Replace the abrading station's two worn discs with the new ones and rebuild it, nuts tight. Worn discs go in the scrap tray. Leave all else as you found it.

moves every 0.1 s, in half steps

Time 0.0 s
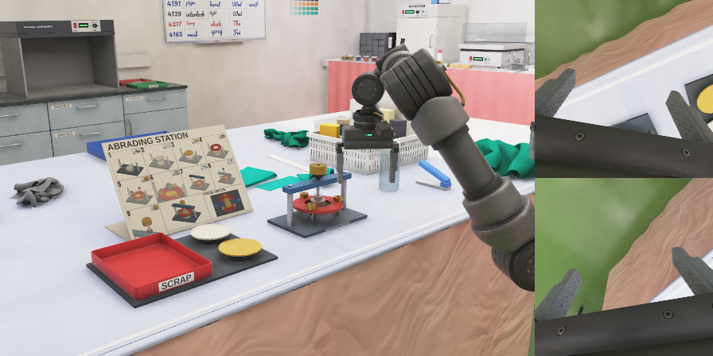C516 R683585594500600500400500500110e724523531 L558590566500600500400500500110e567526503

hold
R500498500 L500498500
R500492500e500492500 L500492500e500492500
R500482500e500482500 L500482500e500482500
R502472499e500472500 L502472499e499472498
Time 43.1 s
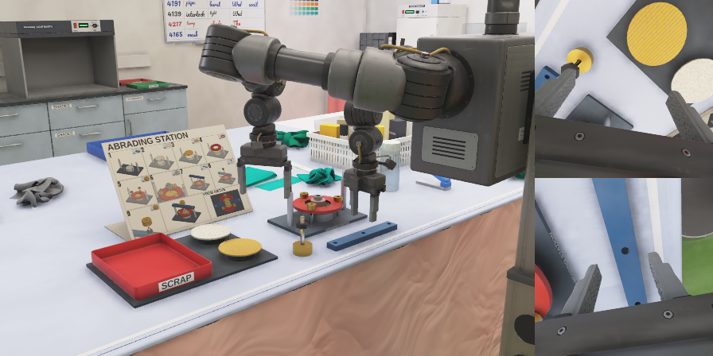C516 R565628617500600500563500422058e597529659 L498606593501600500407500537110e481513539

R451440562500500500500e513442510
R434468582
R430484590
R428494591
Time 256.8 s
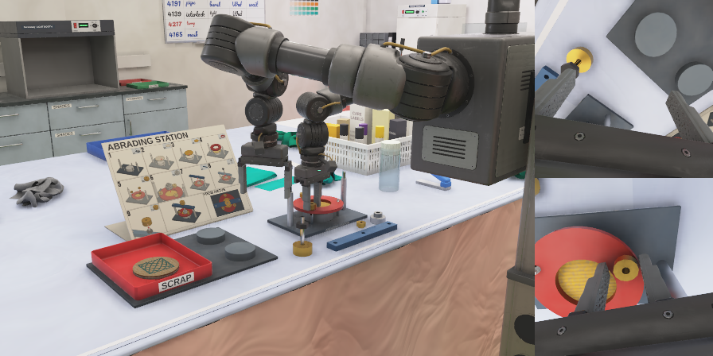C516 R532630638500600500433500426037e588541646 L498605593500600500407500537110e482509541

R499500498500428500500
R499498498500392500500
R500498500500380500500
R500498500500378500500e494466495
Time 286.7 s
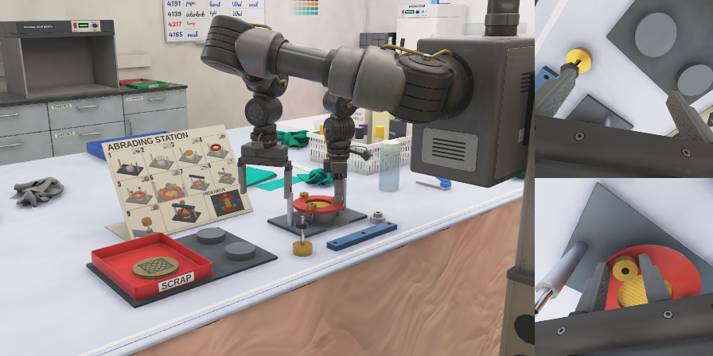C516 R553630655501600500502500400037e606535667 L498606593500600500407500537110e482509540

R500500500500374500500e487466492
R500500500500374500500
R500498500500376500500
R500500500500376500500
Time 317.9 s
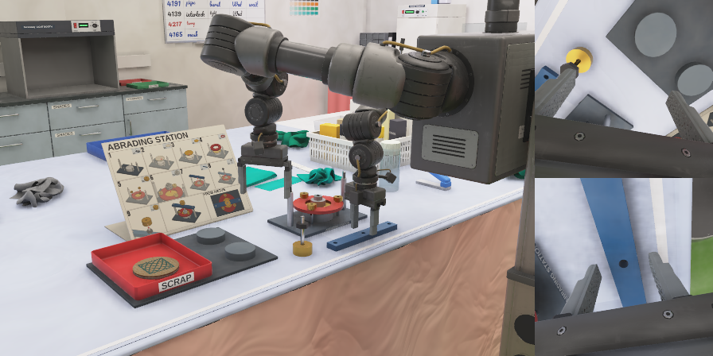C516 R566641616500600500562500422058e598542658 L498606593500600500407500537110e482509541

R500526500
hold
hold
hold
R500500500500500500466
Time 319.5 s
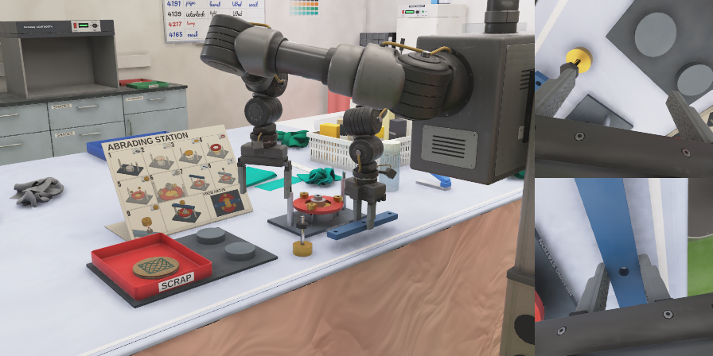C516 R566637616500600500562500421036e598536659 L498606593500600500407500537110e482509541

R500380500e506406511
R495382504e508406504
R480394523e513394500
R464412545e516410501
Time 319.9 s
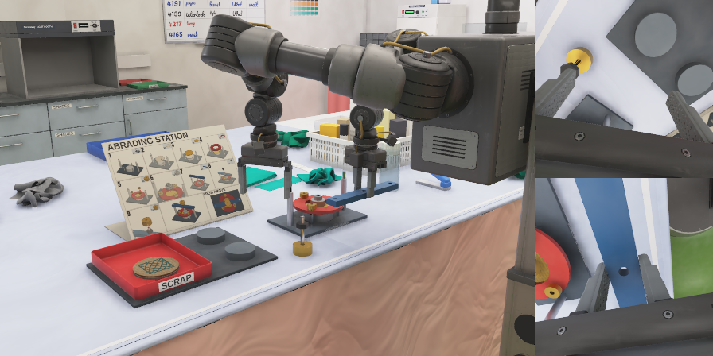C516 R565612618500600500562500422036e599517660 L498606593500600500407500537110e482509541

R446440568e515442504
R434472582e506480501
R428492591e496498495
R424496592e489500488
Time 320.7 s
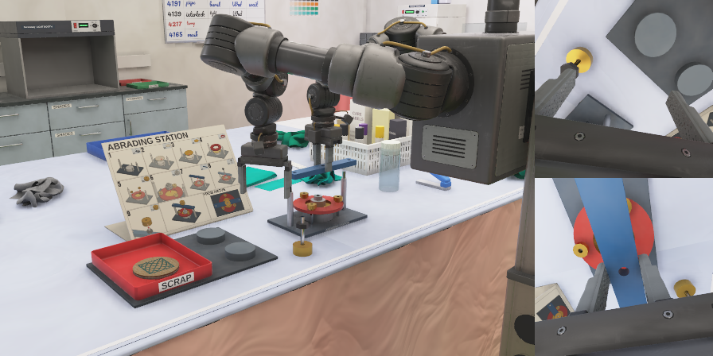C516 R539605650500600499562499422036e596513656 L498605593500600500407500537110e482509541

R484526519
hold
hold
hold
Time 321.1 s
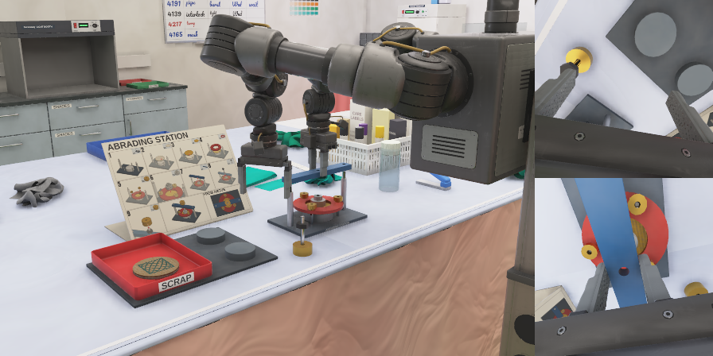C516 R537609652500600500562500422036e594516655 L498606593500600500407500537110e482509541

hold
hold
R500504500
R502508499
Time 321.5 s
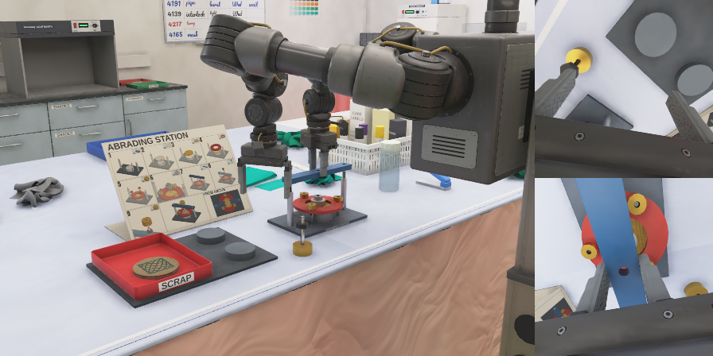C516 R537609652500600500562500422036e594516655 L498606593500600500407500537110e482509541

R502510499
R502508499
R502508499
R502510499
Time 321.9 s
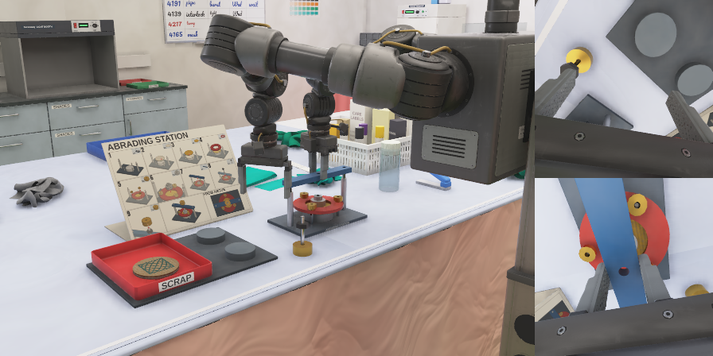C516 R537612652500600500562500422036e594517655 L498606593500600500407500537110e482509541

R500510500
R500510500
R500510500
R502510499
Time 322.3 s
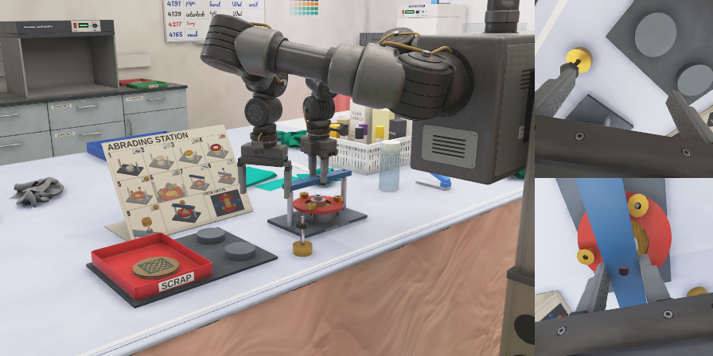C516 R537614652500600500562500422036e594519655 L498606593500600500407500537110e482509541

R500508500
R500506500
R500504500
R502500499
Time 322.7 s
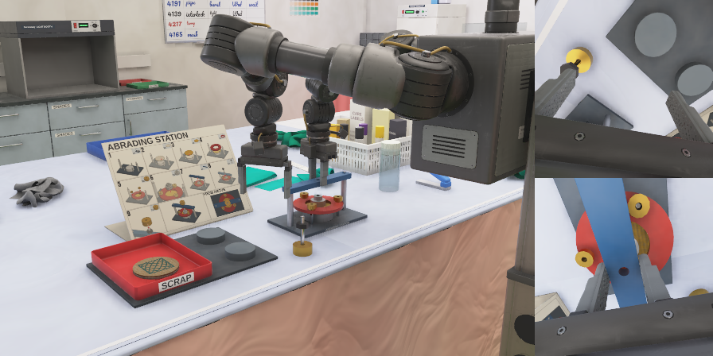C516 R537616652500600500562500422036e593521655 L498606593500600500407500537110e482509541

hold
hold
R500500500500500500522
hold
hold
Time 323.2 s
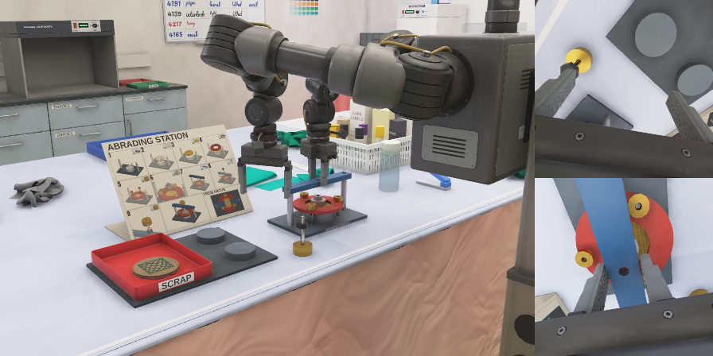C516 R537616652500600500562500422046e593521655 L498606593500600500407500537110e482509541

hold
L500500500500502500460
R502474499 L523508500500528500460
R502438499500500500540 L553518500500564500460
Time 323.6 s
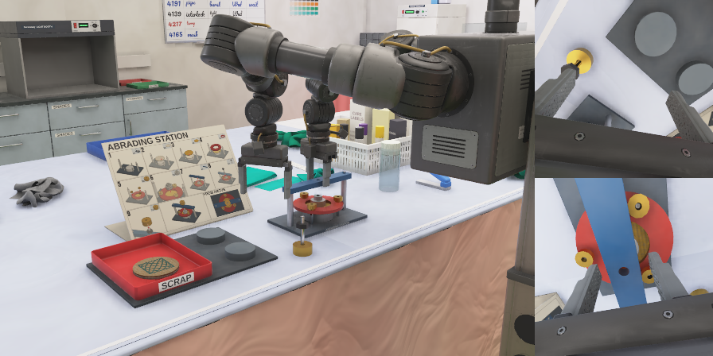C516 R537615652500600500562500422058e594520655 L499606593500600500410500543107e482509541

R525424496500500500540 L576526498500592500460
R560440493499500498538e551446542 L580528497500598500460e518504541
R594468489e572460559 L582528499500600500474e523504548
R612490486 L581528502500598500500e526508551
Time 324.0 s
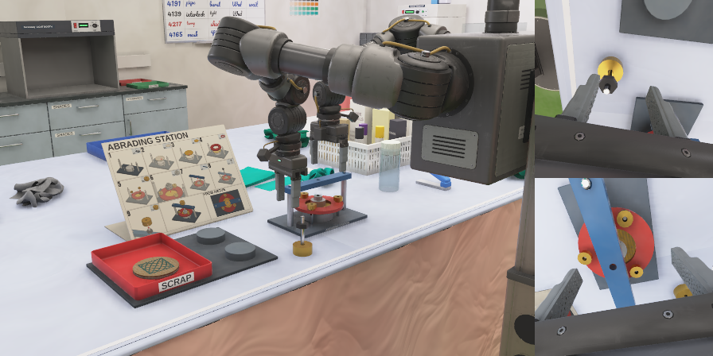C516 R547603651500600500562500422110e603510662 L515612592500600500455500590053e486510549

R621504484 L558520501500572500500
R622508483 L527510500
R624510482 L504502499500508500500
R622508479 L499500498
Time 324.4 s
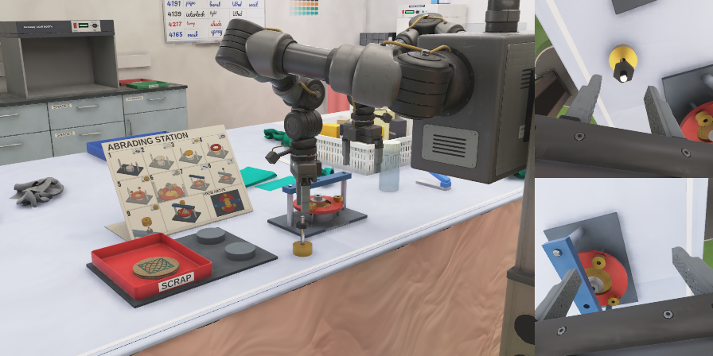C516 R571604647500600500562500422110e620509674 L522615593500600500486500599053e489511554

R623508480
R622508483e578500534
R593508488e557500522
hold
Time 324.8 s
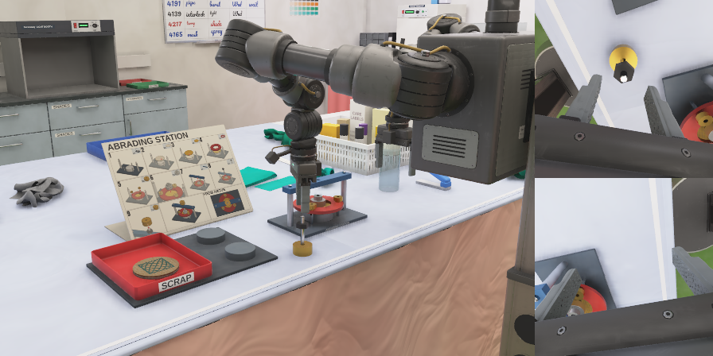C516 R594605644500600500562500422110e634509681 L522615593500600500486500599053e489512554

R508502497
hold
R499500498500500500500
hold
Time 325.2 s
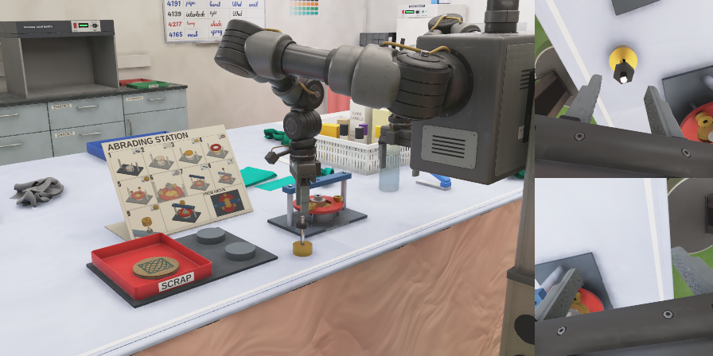C516 R595605644500600500562500422110e635510681 L522615592500600500486500599053e489512554

hold
hold
hold
L499500498
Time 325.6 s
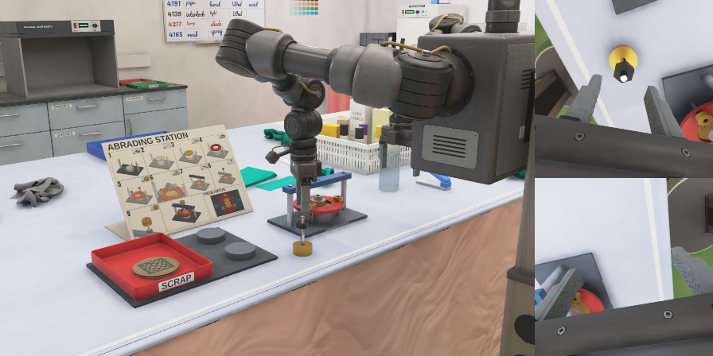C516 R595605644500600500562500422110e635510681 L522615592500600500486500599053e489512554

L499500498
hold
hold
hold
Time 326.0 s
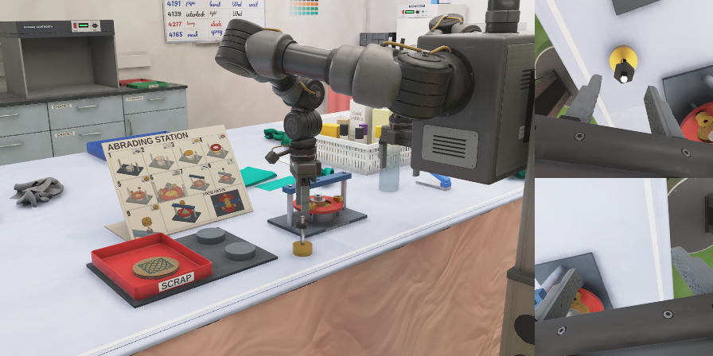C516 R595605644500600500562500421110e635510681 L522615592500600500486500599053e488512554

R500500500 L499526498
L500552500
L500562500
L500552500
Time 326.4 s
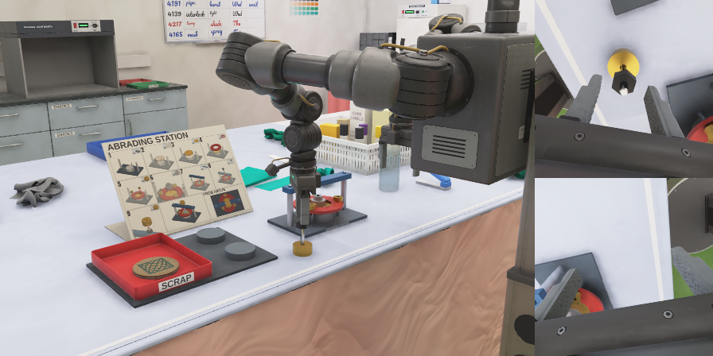C516 R595605644500600500562500422110e635510681 L522624592500600500486500599053e488518555

L499538498
L502524499
L500510500
L500504500
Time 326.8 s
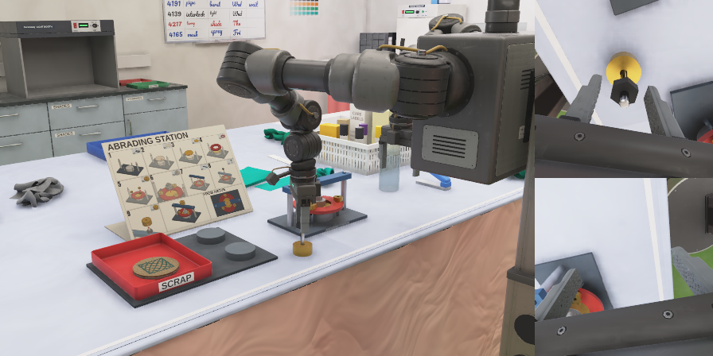C516 R595605644500600500562500422110e635510681 L522628592500600500486500599053e488523556

hold
hold
L500498500502500499462
hold
hold
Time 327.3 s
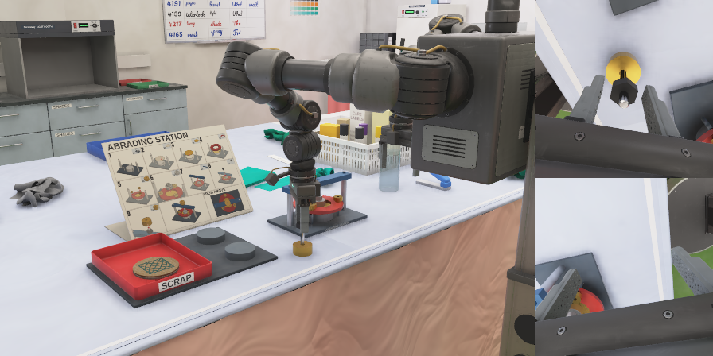C516 R595605644500600500562500422110e635510681 L522628592500600501486499599040e488523555

hold
hold
hold
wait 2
L500482500e504480502
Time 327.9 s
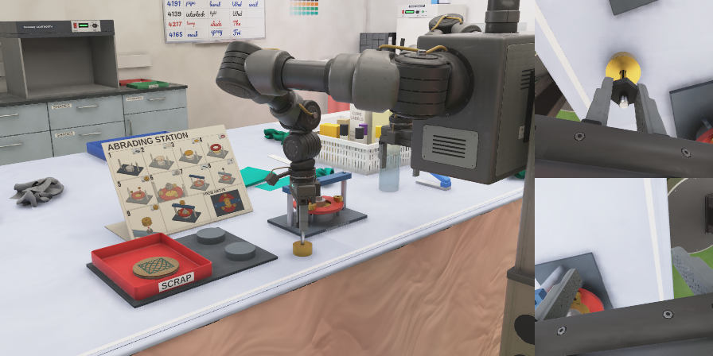C516 R595605644500600500562500422110e635510681 L522628592500600501486499599027e488523556

L500462500
L500436500
L502416499
L502396499
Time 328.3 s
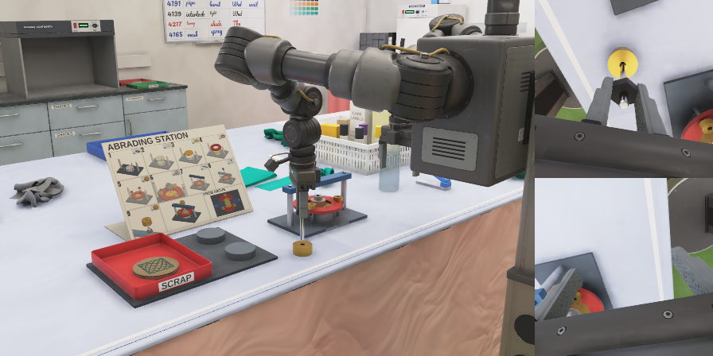C516 R595605644500600500562500422110e635510681 L522619592500600501486499599027e488513554

L501382504e510406480
L506380525
L514392552
L522428583
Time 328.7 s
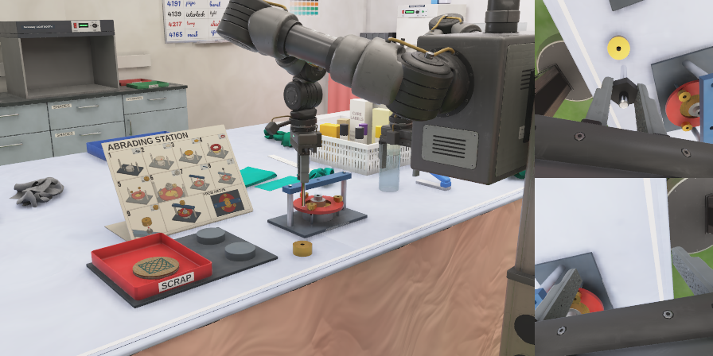C516 R595605643500600500562500421110e635510681 L522597595500600501486499599027e492496552

L529460611
L531488624
L532496629
L532498626e587514592
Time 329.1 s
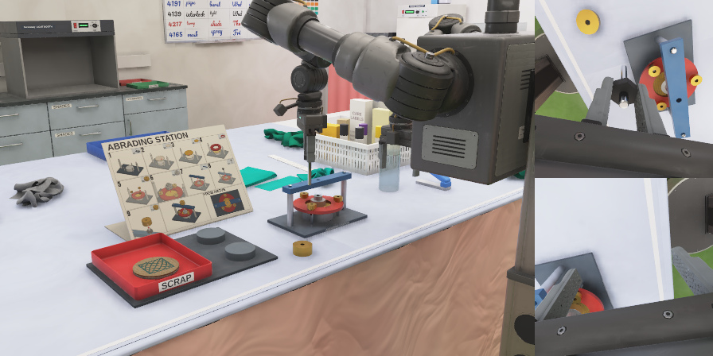C516 R595605644500600500562500421110e635510681 L529589620501600500486500599027e505496568

L532498626501500502500e600512590
L532498626
L531502622
L523520590
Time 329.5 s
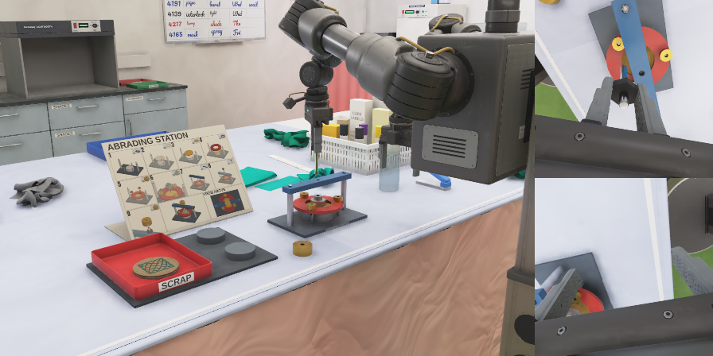C516 R595605644500600500562500422110e635510681 L536589645500600499486501599027e527500586

L511534552
L500530520
hold
hold
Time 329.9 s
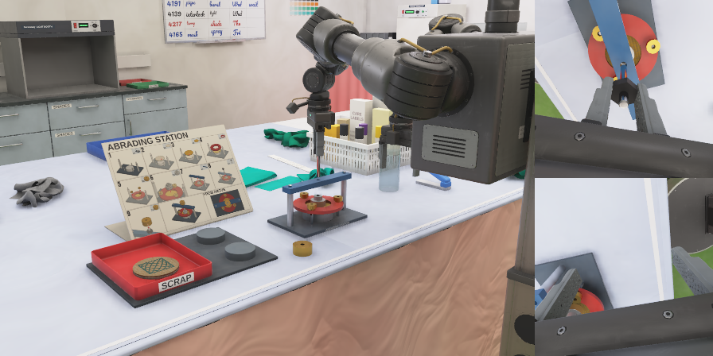C516 R595605644500600500562500422110e635510681 L537593652500600500486500599027e534506591

L502500499
hold
hold
hold
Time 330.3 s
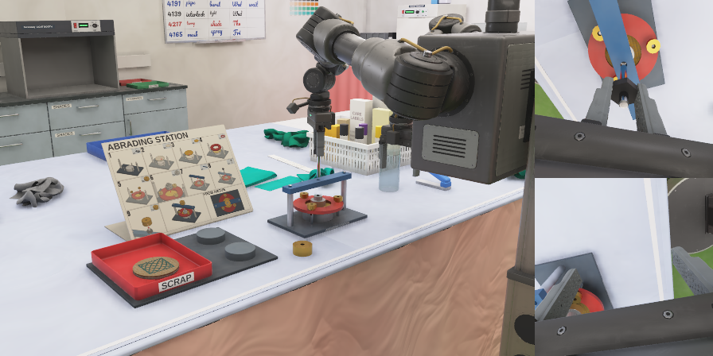C516 R595605644500600500562500422110e635510681 L537594652500600500486500599027e534506591

L499504498
L499508498
L499512498
L498512501
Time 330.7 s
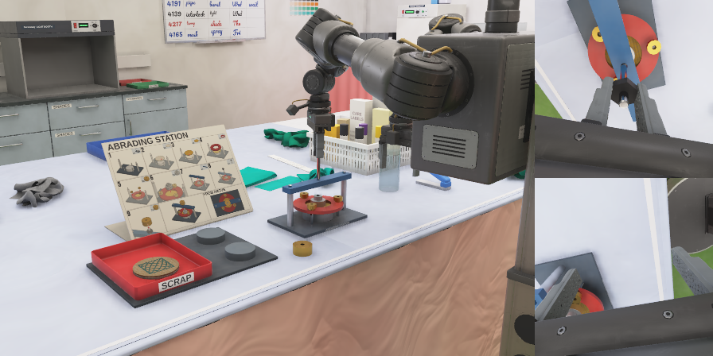C516 R595605644500600500562500421110e635510681 L537595652500600500486500599027e534507591

L500512500
L500512500
L500512497
L499512498
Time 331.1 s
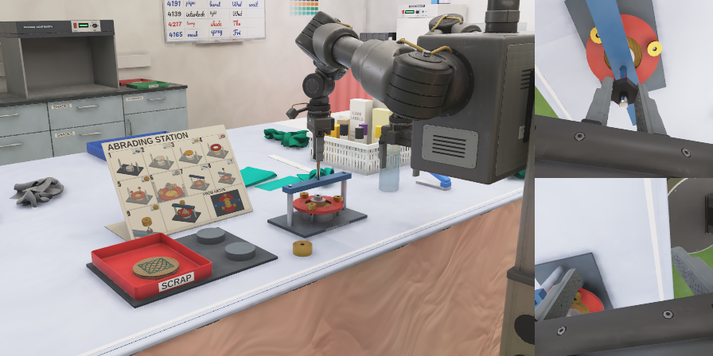C516 R595605644500600500562500421110e635510681 L537597652500600500486500599027e534509592

L500510500
L500510500
L500512500
L500512500
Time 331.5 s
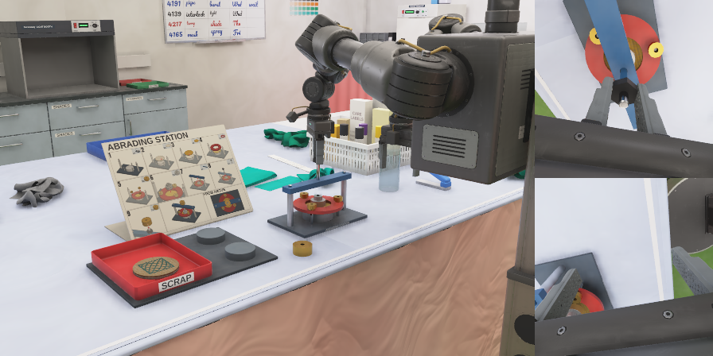C516 R595605644500600500562500422110e635510681 L537600652500600500486500599027e534510592

L500512500
L502512499
L502512499
L500510500
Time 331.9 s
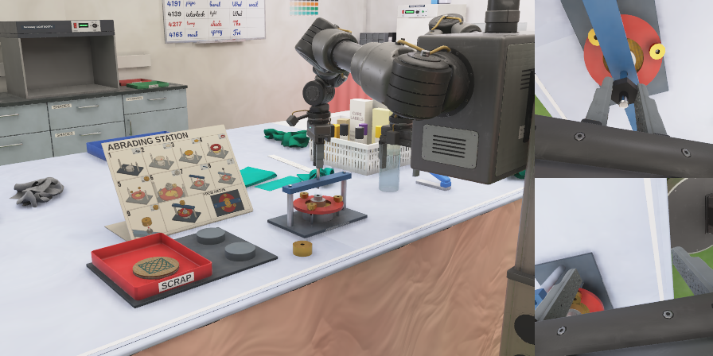C516 R595605644500600500562500422110e635510681 L537603652500600500486500599027e533512592

L500510500
L500512500
L500512500
L500512500
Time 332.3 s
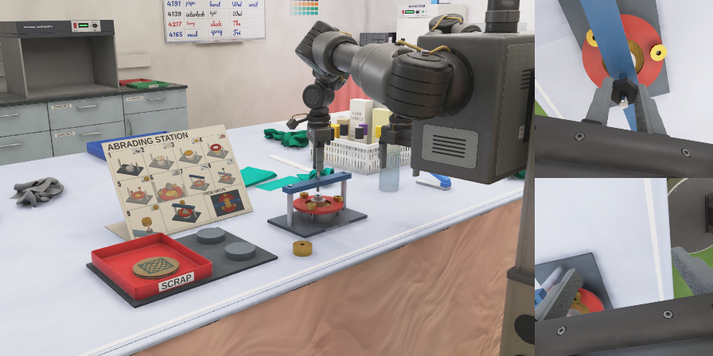C516 R595605644500600500562500422110e635510681 L537605652500600500486500599027e534514592

L500510500
L499512498
L499510498
L499512498
